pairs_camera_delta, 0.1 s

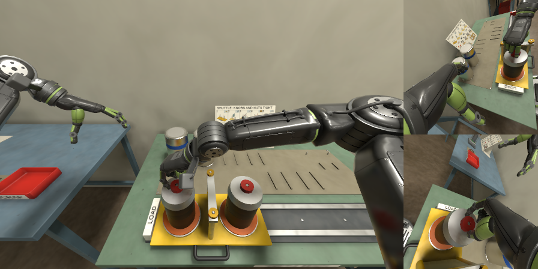R -80 158 426, 0 82 58, -94 -19 27, 17, tips 2 24 125, 28 68 126, 6 45 69, -10 41 62, -21 40 55. L -330 -2 446, 15 91 39, -77 36 -53, 96, tips 15 24 116, 21 -118 116, 4 -119 118, -13 -119 114, -28 -116 94. Base. Head 0 34. Camera 621, 0 -82 -57

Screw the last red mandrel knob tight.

R: position x=+1 y=+0 z=+1 rotation rx=+0.0 ry=+0.1 rz=-0.1 grip=-11 thumb thumb_x=+16 thumb_y=+14 thumb_z=-4 index index_x=-9 index_y=-13 index_z=-5 middle middle_x=+0 middle_y=+0 middle_z=-1 ring ring_x=+0 ring_y=+0 ring_z=+0 little little_x=+0 little_y=+0 little_z=+0 | L: position x=+0 y=+0 z=+0 rotation rx=+0.0 ry=+0.0 rz=+0.1 thumb thumb_x=+0 thumb_y=-1 thumb_z=+0 middle middle_x=+0 middle_y=-1 middle_z=-1 ring ring_x=+0 ring_y=+0 ring_z=+0 little little_x=+0 little_y=+0 little_z=+0 | base forward=+0 left=+0 turn_left=+0.0 | head pan=+0.1 tilt=+0.0
